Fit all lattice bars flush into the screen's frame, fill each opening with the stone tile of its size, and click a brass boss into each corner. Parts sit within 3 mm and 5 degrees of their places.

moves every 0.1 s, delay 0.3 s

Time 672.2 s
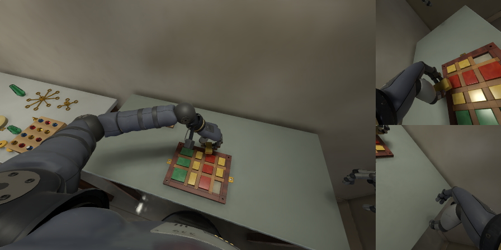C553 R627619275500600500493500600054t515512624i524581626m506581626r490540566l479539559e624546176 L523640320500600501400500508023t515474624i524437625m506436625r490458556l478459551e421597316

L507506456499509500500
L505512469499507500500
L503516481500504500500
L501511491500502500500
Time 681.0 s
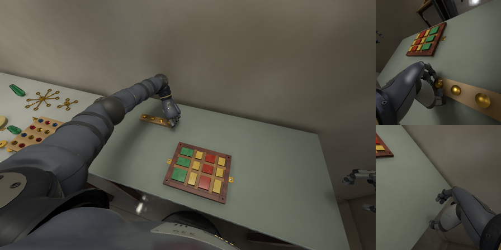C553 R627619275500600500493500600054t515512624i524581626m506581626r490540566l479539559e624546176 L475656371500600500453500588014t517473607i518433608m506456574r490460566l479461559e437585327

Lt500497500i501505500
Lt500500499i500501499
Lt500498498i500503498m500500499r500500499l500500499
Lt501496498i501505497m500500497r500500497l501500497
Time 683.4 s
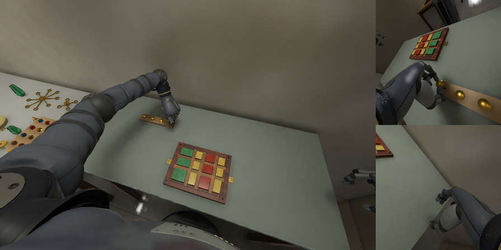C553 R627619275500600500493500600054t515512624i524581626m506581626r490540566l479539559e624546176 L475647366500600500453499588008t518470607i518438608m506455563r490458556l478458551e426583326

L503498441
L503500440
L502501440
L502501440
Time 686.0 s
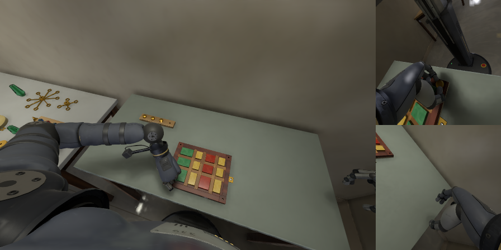C553 R627619275500600500493500600054t515512624i524581626m506581626r490540566l479539559e624546176 L479653294501600500453500588008t518470607i518438608m506455563r490458556l478458551e395589304

L500501500t500498499i501504499
L500502500t500500499i500501500
L500502500t500502500i500498500
L500500500t500504500i500497499
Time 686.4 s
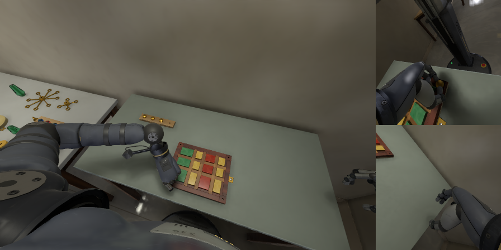C553 R627619275500600500493500600054t515512624i524581626m506581626r490540566l479539559e624546176 L479654294501600500453500588008t518470607i518438608m506455563r490458556l478458551e395589304

L499495500t500505500i500496499
L499489499t499503500i499496500m500500502r500501502l500501501
L501490495m500501506r500503503
L504494492t500499500r500501506l501502505
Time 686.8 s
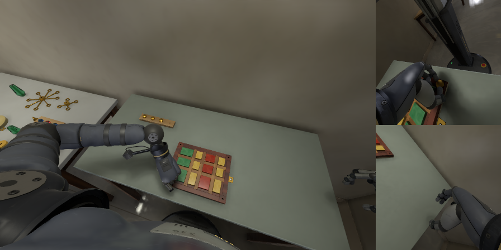C553 R627619275500600500493500600054t515512624i524581626m506581626r490540566l479539559e624546176 L479654294500600500453500588011t518472607i518436608m506455563r490458556l478458551e395589304

L505499491t500499500m500500506r500501504l501501503
L505502491m500500506r500500503l501501506
L503507494r500500502
L501511497r500500502l500501504
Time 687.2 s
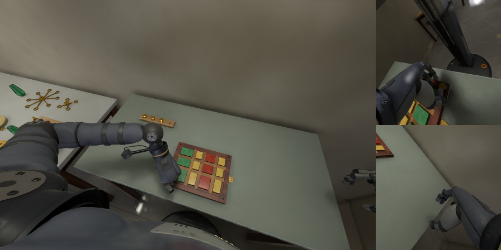C553 R627619275500600500493500600054t515512624i524581626m506581626r490540566l479539559e624546176 L480651292501600500453500588015t517474606i517432608m506456568r490460560l478460554e395589305

L500513499m500500501r500500502l500500502
L500515499m500500501r500500502l500500501
L500514499r500500502
L500511497t499502504
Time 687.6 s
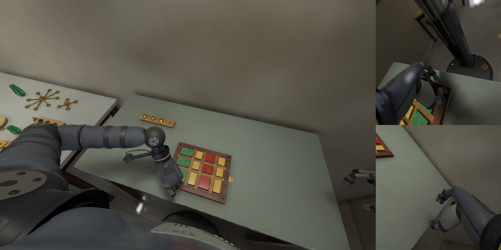C553 R627619275500600500493500600054t515512624i524581626m506581626r490540566l479539559e624546176 L481653290501600500453500588014t517473605i517432608m506456573r490460563l479461558e396590304

L500504497r500500501
L500497497t498503506
L500493499t499503505
L499491501499500500500t499503505
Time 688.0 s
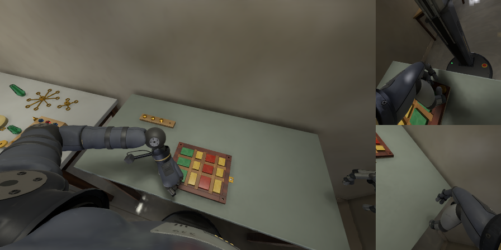C553 R627619275500600500493500600054t515512624i524581626m506581626r490540566l479539559e624546176 L481654291500600502453499588013t518472602i517432608m506456574r490460565l478461559e396591304

L497493505t500501501
L496497509t500499499e497493502
L495501510t501498498e497493502
L495504508
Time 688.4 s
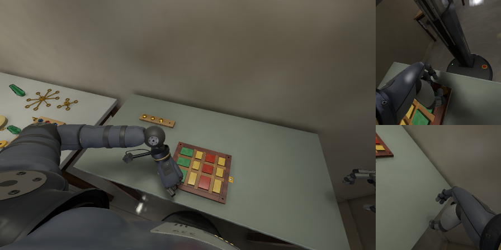C553 R627619275500600500493500600054t515512624i524581626m506581626r490540566l479539559e624546176 L480651290500600500453500588017t516476609i517432608m506456574r490460566l478461559e395589305

L497507505
L499509502
L500508500
L500505500
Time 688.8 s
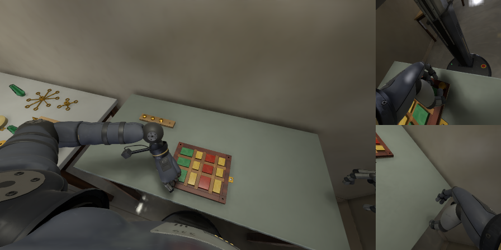C553 R627619275500600500493500600054t515512624i524581626m506581626r490540566l479539559e624546176 L478652294500600500453500588015t517474607i517432608m506456574r490460566l478461559e394588305

hold
L500501499
hold
hold
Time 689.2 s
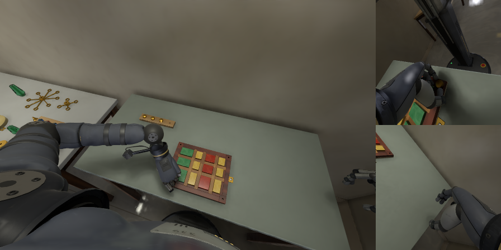C553 R627619275500600500493500600054t515512624i524581626m506581626r490540566l479539559e624546176 L478655295500600500453500588015t517474607i517432608m506456574r490460566l478461559e395589305

Lt500497500i500505500
Lt500496500i501505500
Li501506500
Lt500497499
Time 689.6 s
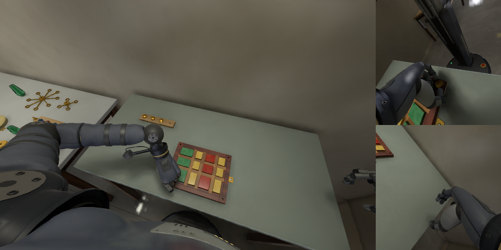C553 R627619275500600500493500600054t515512624i524581626m506581626r490540566l479539559e624546176 L478655294500600500453500588014t517473607i517433608m506456574r490460566l478461559e395589305

Li500500499
Lt500502499i500502498
Lt500499499i500505498m500500499r500500499l501500499
Lt500496498i501508497m500500497r500500497l501500497
Lt501495498i502508497
Lt501498499i501505498m500500497r500500497
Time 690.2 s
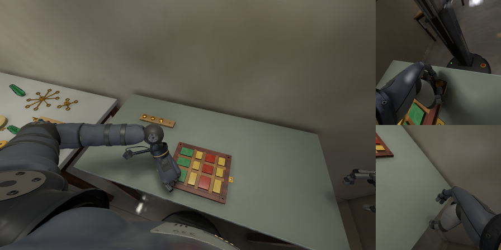C553 R627619275500600500493500600054t515512624i524581626m506581626r490540566l479539559e624546176 L478655294500600500453500588009t517471606i518437608m506456574r490460566l479461559e395589305

Lm500500497r500500497l500500498
Lm500500497l500500498
Lt500499499m500500497r500499498
Lm500500497l500499498
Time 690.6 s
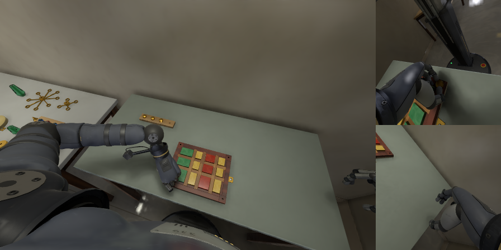C553 R627619275500600500493500600054t515512624i524581626m506581626r490540566l479539559e624546176 L478655294500600500453500588008t518469606i518437608m506456570r490460562l479461556e395589305

hold
L499500501r500499499
L499499501
L499498501
Lt500498499i501506497
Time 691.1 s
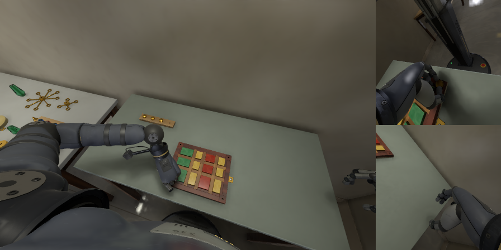C553 R627619275500600500493500600054t515512624i524581626m506581626r490540566l479539559e624546176 L478655294500600500453500588008t517469606i518437608m506456566r490459559l479460553e395589305

Lt500496499i501508497m500499499r499499499
L500499501t500495498i501509496r499499498l500499499
Li502510496m500499498
L500499501r500499498l500499498
Lt500496498i501507496l500500499
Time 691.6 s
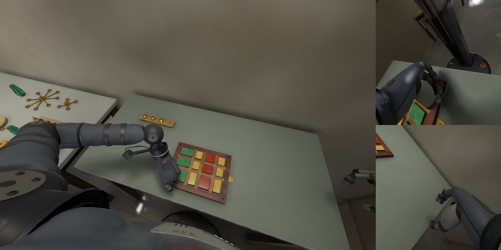C553 R627619275500600500493500600054t515512624i524581626m506581626r490540566l479539559e624546176 L478654294500600500453500588008t517469606i518438609m506456565r490458558l478459553e395589305

Lt500499499i500502499m500500501r500500501l500501500
Lt500501500i500499500l500500501
Lt500503500i500498500
Lt500504500i500496500
Lt499505500i499495499
Lt499506500i499493499m500501504r500502503l501502503
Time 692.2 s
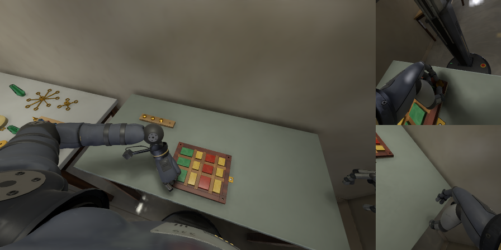C553 R627619275500600500493500600054t515512624i524581626m506581626r490540566l479539559e624546176 L478654294500600500453500588009t517470606i518437609m506455565r490458558l478459552e395589305

Lm500501506r500502504l500501502
Lt500502500m500501507r500500504l501503504
Lm500500505r500499503
L500499500r500500502l501501503
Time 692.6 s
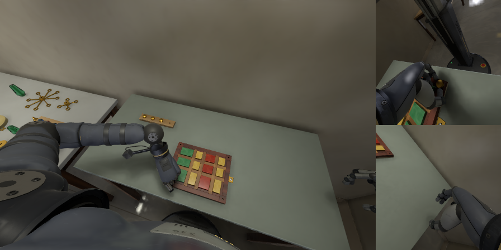C553 R627619275500600500493500600054t515512624i524581626m506581626r490540566l479539559e624546176 L478654294500600500453500588019t516477606i517430608m506456569r490459561l478460555e395589305

L500493500r500500502
L499486501500499500500m500500501
L497477505500495500500r500500502l500500501
L494472513500491500500r500501501l500500501
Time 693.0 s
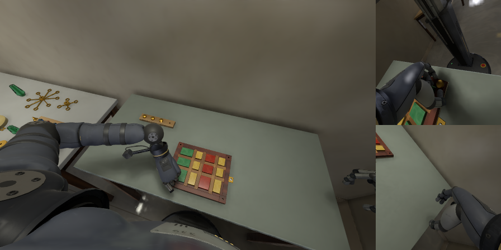C553 R627619275500600500493500600054t515512624i524581626m506581626r490540566l479539559e624546176 L478653294500600500453500588020t517477606i517429608m506456573r490459564l479462558e395588305

L486477530500483500500r500501501
L479486546500477500500
L475493555500473500500
L474498557500472500500
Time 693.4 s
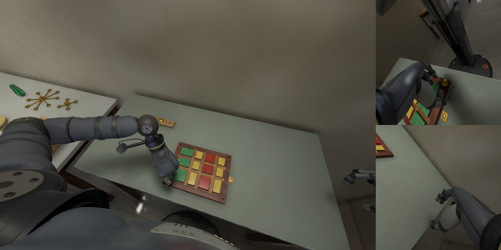C553 R627619275500600500493500600054t515512624i524581626m506581626r490540566l479539559e624546176 L475643301500600500440500580020t517477606i517429608m506456574r490459566l478462559e389582303

L474500557500472500500
L474500558500472500500
L474500558500472500500
L473500557501472500500e498494500
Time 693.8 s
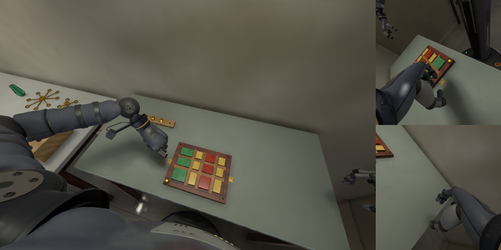C553 R627619275500600500493500600054t515512624i524581626m506581626r490540566l479539559e624546176 L464641325500600500413500549020t517477606i517429608m506456574r490460566l478461559e382575298

L474500557501472500500e501494504
L474500558501473500500e504499506
L475502557500473500500
L475504555500473501500
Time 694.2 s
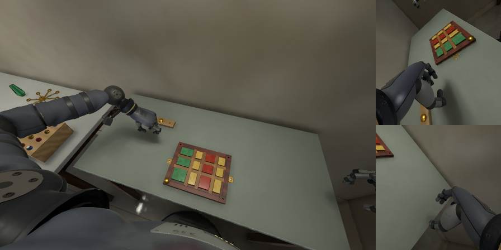C553 R627619275500600500493500600054t515512624i524581626m506581626r490540566l479539559e624546176 L452641350501600500400501509020t517477606i517429608m506456574r490460566l478461559e381572297

L478508549501476501500
L482513540501479501500
L489520527501483500500
L495522515501488500500
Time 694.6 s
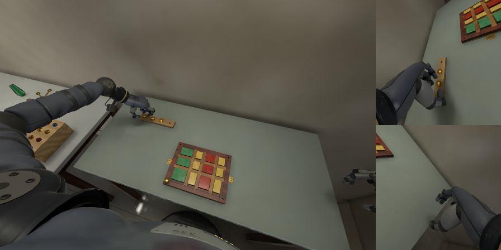C553 R627619275500600500493500600054t515512624i524581626m506581626r490540566l479539559e624546176 L441643374501600499405500470020t517477606i517429608m506456574r490460566l478461559e385575301

L499515505501494501500
L500506501
hold
L500500499500500500500
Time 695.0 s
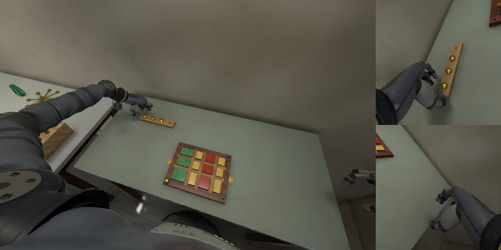C553 R627619275500600500493500600054t515512624i524581626m506581626r490540566l479539559e624546176 L438650382500600500412500453020t517477606i517429608m506456574r490460566l478461559e388578303

L501501499
L501507499
L502513499
L501514499
L501511499
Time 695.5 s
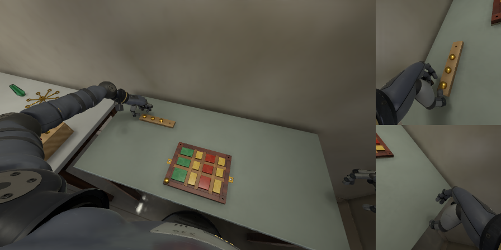C553 R627619275500600500493500600054t515512624i524581626m506581626r490540566l479539559e624546176 L438651382500600500412500453020t517477606i517429608m506456574r490460566l478461559e388579303

hold
L500501500
hold
hold
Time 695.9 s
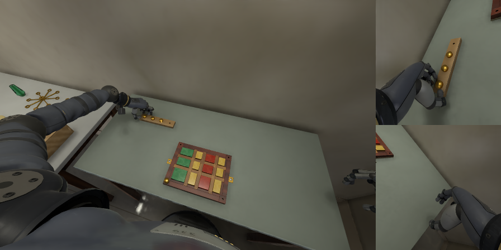C553 R627619275500600500493500600054t515512624i524581626m506581626r490540566l479539559e624546176 L439656381500600500412500453020t517477606i517429608m506456574r490460566l478461559e389581303

Lt501496500i501505500
Lt501495500
Li501505500
Li500505500
Lt500499500i500505500
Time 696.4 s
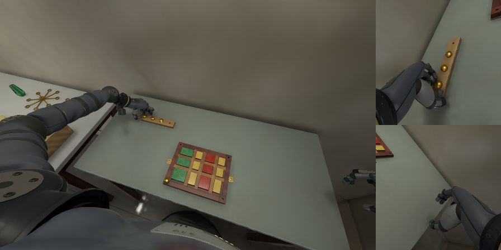C553 R627619275500600500493500600054t515512624i524581626m506581626r490540566l479539559e624546176 L439656382500600500412500453015t517474606i517432608m506456574r490460566l478461559e389581304

Lt500499500i501505500
Lt500497500i501506500
Lt500501500i500501499
Lt500498499i500503498m500500499r500500499
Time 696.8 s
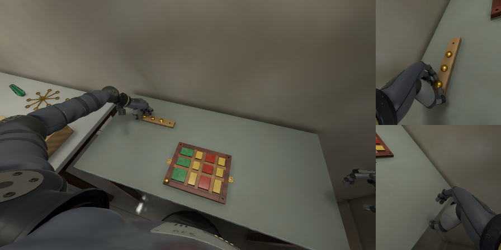C553 R627619275500600500493500600054t515512624i524581626m506581626r490540566l479539559e624546176 L439656382500600500412500453010t518472606i518437608m506456574r490460566l478461559e389581304

Lt501495498i501504497m500500497r500500497l501499498
Lt500494497i501505497l501499497
Lt500494498i501507497m500500497r500500497
Lm500500497r500500497l501500498
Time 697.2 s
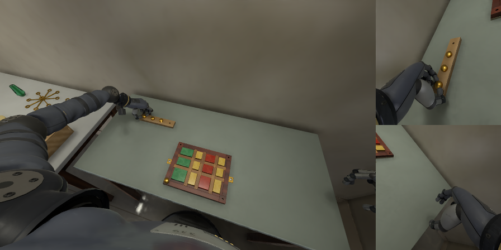C553 R627619275500600500493500600054t515512624i524581626m506581626r490540566l479539559e624546176 L439656382500600500412500453009t518472606i518439608m506456574r490460565l478461559e389581304

Lm500500497l500500498
Lm500500497r500500497l500500498
hold
Lm500500497r500499497l500499498
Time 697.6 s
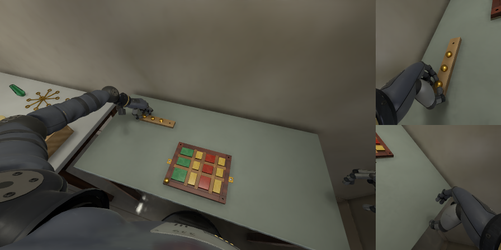C553 R627619275500600500493500600054t515512624i524581626m506581626r490540566l479539559e624546176 L438656382500600500412500453008t518470607i518438608m506456569r490460561l479461555e389581304

hold
L500500500m500500497r500499498l500499498
L500498500
L500496500m500499498r500499498l500499499
L500494500
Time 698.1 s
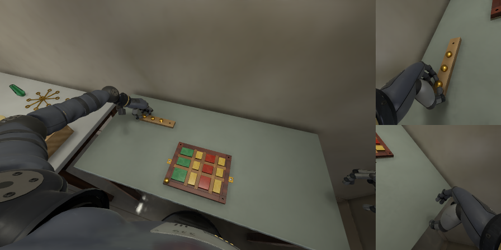C553 R627619275500600500493500600054t515512624i524581626m506581626r490540566l479539559e624546176 L438656382500600500412500453008t518470607i518438608m506456565r490459558l478459552e389581304

L500492500
L500491500
L501489499
L506485495
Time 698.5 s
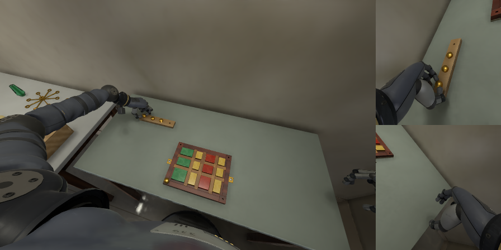C553 R627619275500600500493500600054t515512624i524581626m506581626r490540566l479539559e624546176 L438654382500600500412500453009t518470607i518438608m506455563r490458556l478459551e389580303

L513482489
L524485479e491488495
L534490470e492488496
L541495464
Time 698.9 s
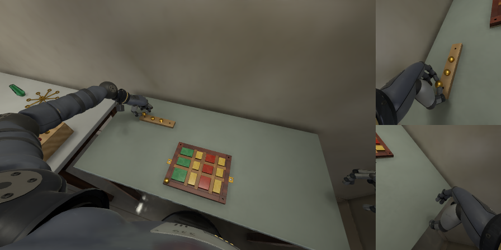C553 R627619275500600500493500600054t515512624i524581626m506581626r490540566l479539559e624546176 L441648379500600500412500453009t518470607i518438608m506455563r490458556l478459551e386577302

L545497461
L548500459
L548500459
L547501460
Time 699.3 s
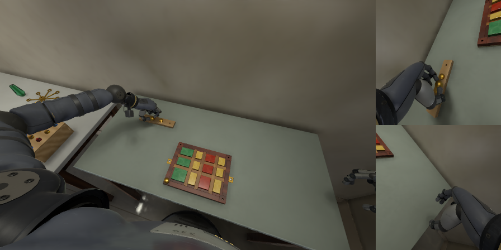C553 R627619275500600500493500600054t515512624i524581626m506581626r490540566l479539559e624546176 L458645365500600500412500453009t518470607i518438608m506455563r490458556l478459551e384574300

L545501462
L540503465
L534506470
L525511479
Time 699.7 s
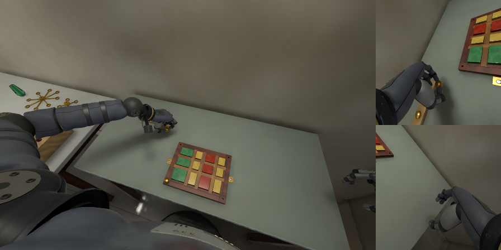C553 R627619275500600500493500600054t515512624i524581626m506581626r490540566l479539559e624546176 L479645347500600500412500453009t518470607i518438608m506455563r490458556l478459551e387579303

L516515487
L507511494
hold
hold
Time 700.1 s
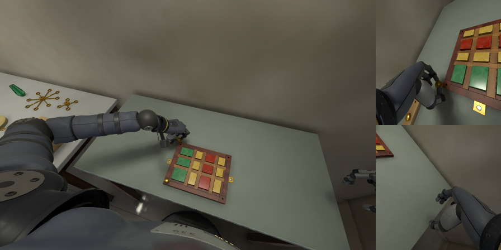C553 R627619275500600500493500600054t515512624i524581626m506581626r490540566l479539559e624546176 L489649338500600500412500453009t518470607i518438608m506455563r490458556l478459551e392585304

L499502500
L499505500
L500505500
L500504500
L500503500
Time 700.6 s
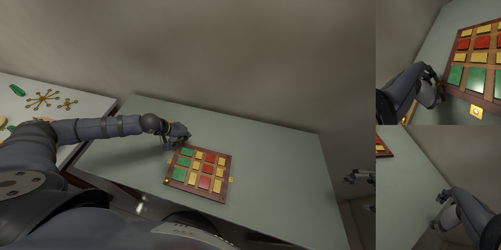C553 R627619275500600500493500600054t515512624i524581626m506581626r490540566l479539559e624546176 L490651337500600500412500453009t518470607i518438608m506455563r490458556l478459551e393587304

L500503499
L500503500
L500504500
hold
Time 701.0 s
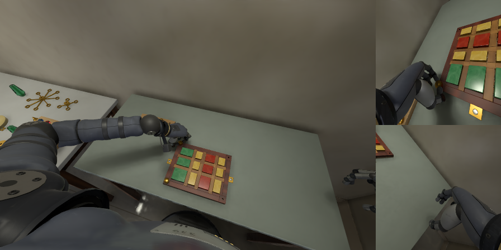C553 R627619275500600500493500600054t515512624i524581626m506581626r490540566l479539559e624546176 L490653337500600500412500453009t518470607i518438608m506455563r490458556l478459551e394588304

hold
hold
L500501500t500497498i501504498
L500503500t499500500i500501500
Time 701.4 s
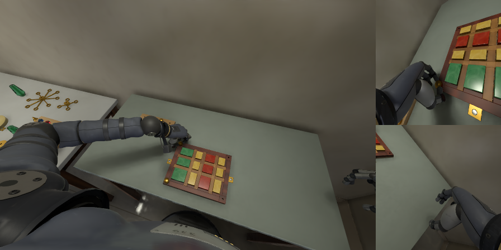C553 R627619275500600500493500600054t515512624i524581626m506581626r490540566l479539559e624546176 L490654337500600500412500453009t518470607i518438608m506455563r490458556l478459551e394589304

Lt500502500i500498500
L500499500t500504501i500497500
L499494500t500505501i500496500
L500489501t500503500
L504490503t500500499i500497499m500501505r500500503l500501501
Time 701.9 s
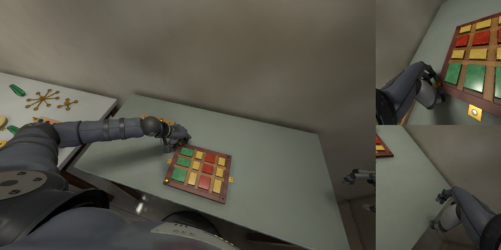C553 R627619275500600500493500600054t515512624i524581626m506581626r490540566l479539559e624546176 L491655337500600500412500453011t518471607i518436609m506455563r490458556l478459551e394589304

L507494505m500502507r500501504l501502506
L509498505m500502508r500502507l501502505
L509502505m500500506l500501503e509501507
L506507503m500499504r500501504l500500502
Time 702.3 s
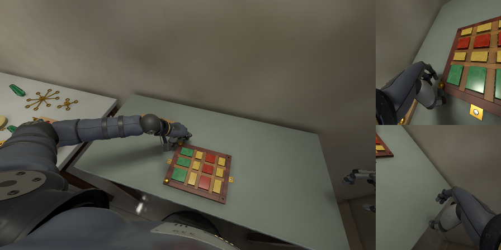C553 R627619275500600500493500600054t515512624i524581626m506581626r490540566l479539559e624546176 L492651338500600500412500453015t518474607i518433608m506456566r490458558l478459552e395588305

L502511501i500501500
L500514500r500500502
L500517500l500500502
L500516500499500500500t500501502
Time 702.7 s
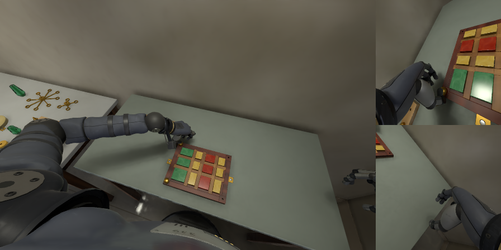C553 R627619275500600500493500600054t515512624i524581626m506581626r490540566l479539559e624546176 L494653340500600500412500453015t517474606i518432608m506457573r490460564l478461557e397589307

Lt500501503
L501507502l501500501
L501500501t500502505
L500495501t500502505
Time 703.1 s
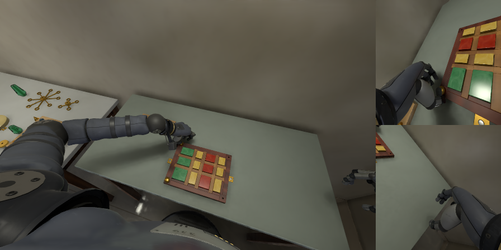C552 R628619275500600501493499600054t515512624i524581626m506581626r490540566l479539559e625546177 L495655341500600500412500453013t517472603i518433608m506456574r490460565l478461559e399590308

L498493499t500502505
L494493497
L491496495t500500499
L491501494
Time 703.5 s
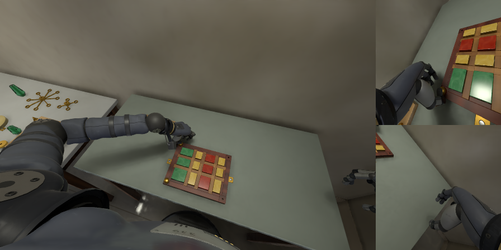C553 R627619275500600500493500600054t515512624i524581626m506581626r490540566l479539559e624546176 L494653339500600499412499453015t517474607i518433608m506456574r490460566l479461560e397589306

L492504496
L495507498t500499499
L499509499
L500508500
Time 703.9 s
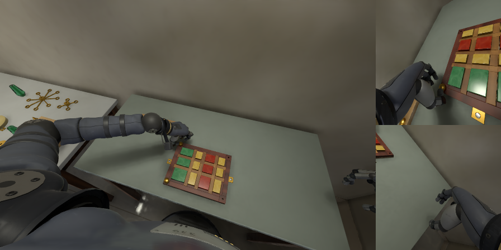C553 R627619275500600500493500600054t515512624i524581626m506581626r490540566l479539559e624546176 L491652338500600500412500453015t517474607i518433608m506456574r490460566l479461560e394587305

L500505500
L500503500
hold
hold
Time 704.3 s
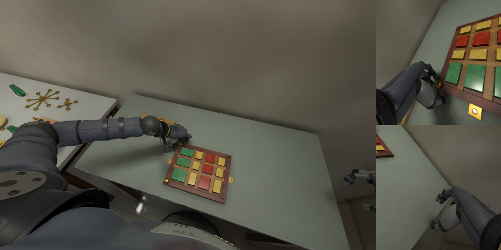C553 R627619275500600500493500600054t515512624i524581626m506581626r490540566l479539559e624546176 L490655337500600499412500453014t517474607i518433608m506456574r490460566l479461560e394588304

hold
Lt500495500i500505500
hold
Li500505500
Lt500501500i500501500
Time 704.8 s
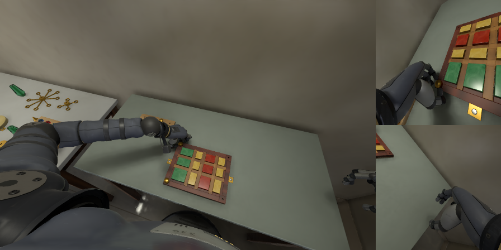C553 R627619275500600500493500600054t515512624i524581626m506581626r490540566l479539559e624546176 L490656337500600499412500453013t517473607i518434608m506456574r490460566l479461560e394589304

Lt500500499i500503499l500500499
Lt501497497i501505497m500500497r500500497l500500497
Lt501494497i501506497
Lm500500497r500500497l501500497
Lt500494498i501507497m500500497r500500497l501499498
Lm500500497l501499498
Lm500500497r500500497l500500498
